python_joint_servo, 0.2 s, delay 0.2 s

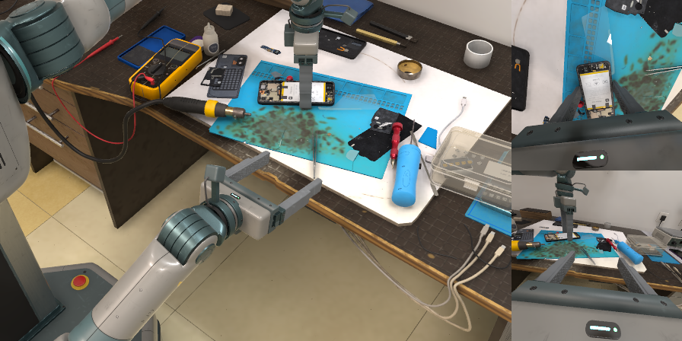R joints 44 -9 -62 95 55 -45 165, 462 404 89, 1 97 -26, 100 -1 1, 104. L joints 111 109 -107 111 84 -95 36, 308 675 26, 0 1 -100, 55 -84 -1, 76. Torso joints 555. Camera 937 -229 921, -46 52 -72, 78 62 -4
right.servo_j([0.760, -0.161, -1.078, 1.652, 0.962, -0.792, 2.880])
right.gripper.move(0.104)
left.servo_j([1.931, 1.906, -1.865, 1.943, 1.469, -1.656, 0.632])
left.gripper.move(0.076)
torso.move(0.555)

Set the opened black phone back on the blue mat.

left.servo_j([1.928, 1.904, -1.872, 1.934, 1.472, -1.647, 0.623])
left.gripper.move(0.092)
